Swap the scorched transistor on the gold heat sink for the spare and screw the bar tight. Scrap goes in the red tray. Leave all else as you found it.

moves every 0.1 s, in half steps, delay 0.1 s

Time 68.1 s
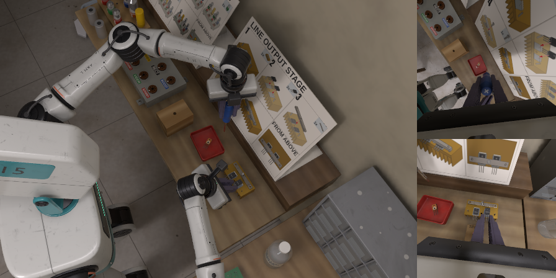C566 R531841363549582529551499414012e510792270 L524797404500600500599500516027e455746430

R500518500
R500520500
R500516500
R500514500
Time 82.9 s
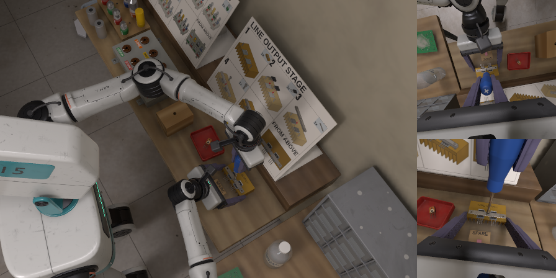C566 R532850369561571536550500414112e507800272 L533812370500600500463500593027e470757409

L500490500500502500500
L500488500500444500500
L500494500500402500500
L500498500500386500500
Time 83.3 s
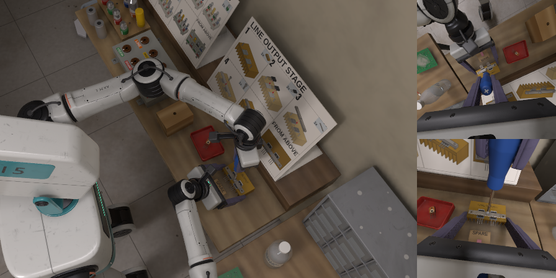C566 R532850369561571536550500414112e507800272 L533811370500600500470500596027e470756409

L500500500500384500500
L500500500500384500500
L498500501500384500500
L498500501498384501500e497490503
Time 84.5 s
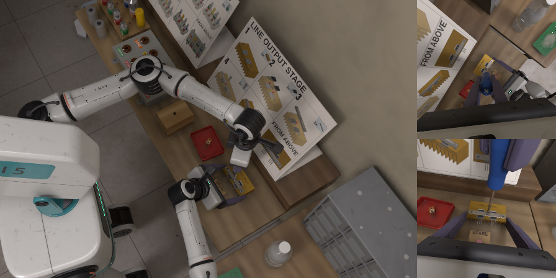C566 R532850369561571536550500414112e508800272 L532811370500600499483499401027e469753410

L500500500500384500500
L500500500500384500500
L500498500500382500500
L500498500501382502500
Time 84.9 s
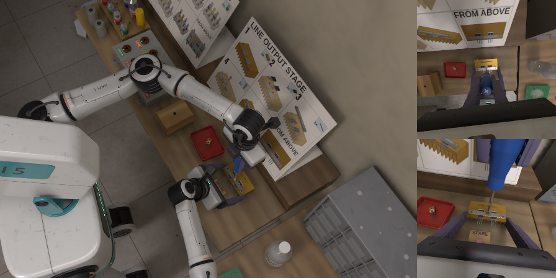C566 R532850369561571536550500414112e508800272 L532811369501600500566499425027e469752410

L500500500501386502500
L500502500500406500500
L500500500500430500500
L500500500500462500500
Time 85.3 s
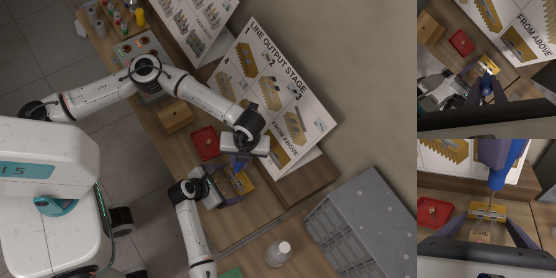C566 R532850369561571536550500414112e508800272 L532811369500600500600500498027e469751409

L502500499500488500500
hold
L500500500
L498500501500500500500
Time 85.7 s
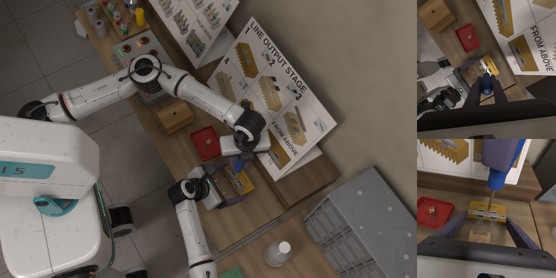C566 R532850369561571536550500414112e508800272 L533811369500600500599500515027e469750409

hold
L500502500
L502510499
L500512500500518500500
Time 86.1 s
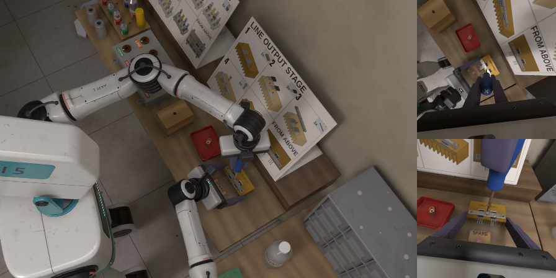C566 R532850369561571536550500414112e508800272 L532811369500600500599500515027e469751409

L500506500500552500500
L500504500500582500500
L500504500500604500500
L498504501500616500500
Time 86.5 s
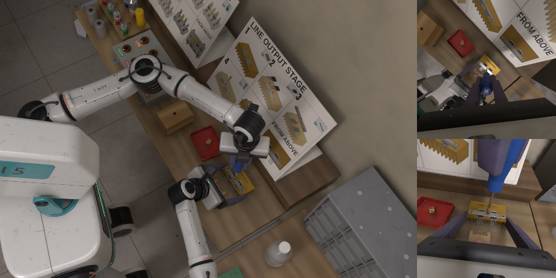C566 R532850369561571536550500414112e508800272 L533812369500600500598500480027e469752409

L498504501500618500500
L500504500500618500500
L500504500498620501500
L500504500500620500500
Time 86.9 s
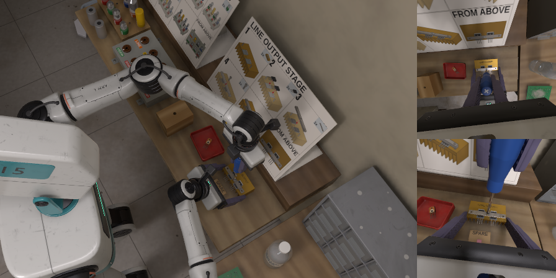C566 R532850369561571536550500414112e508800272 L532812369501600500547500412027e469753410

L497504499500618500500
L500504500500618500500
L500504500499620503500
L500504500501620502500
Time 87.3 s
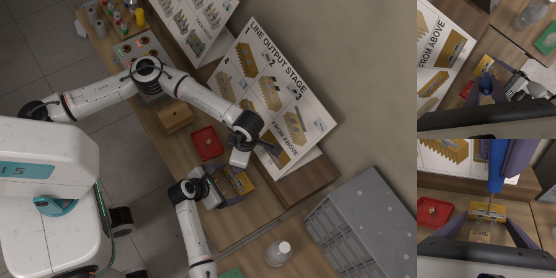C566 R532850369561571536550500414112e508800272 L532812370501600500460500408027e469754410

L497504499500618500500
L498504501500618500500
L500504500501620502500
L500504500501620502500
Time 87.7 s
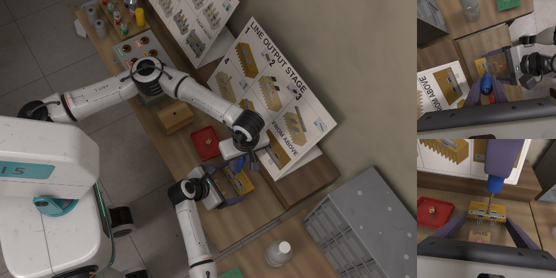C566 R532850369561571536550500414112e508800272 L532812370501600500404501474027e470756410

L500504500501618502500
L500504500501618502500
L500504500501618502500
L498504501500618500500
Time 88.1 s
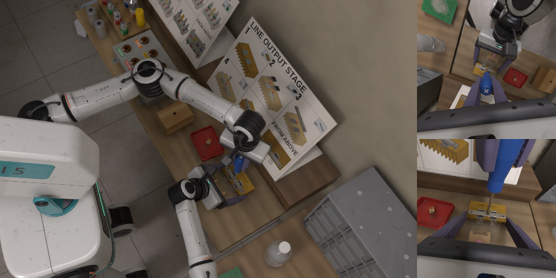C566 R532850369561571536550500414112e508800272 L533812369500600500419500559027e470756409

L498504501500620500500
L500500500501588502500
L500492500501532502500
L500488500500472500500
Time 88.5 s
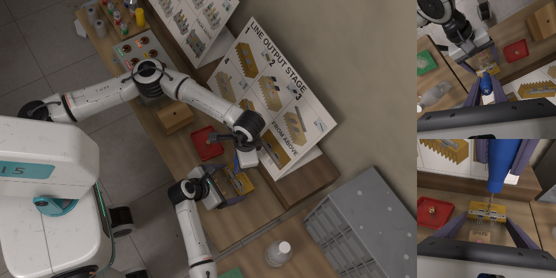C566 R532850369561571536550500414112e508800272 L533812369500600500487500599027e470757409

L498490501500422500500
L500498500500394500500
L500500500500384500500
L500500500500382500500
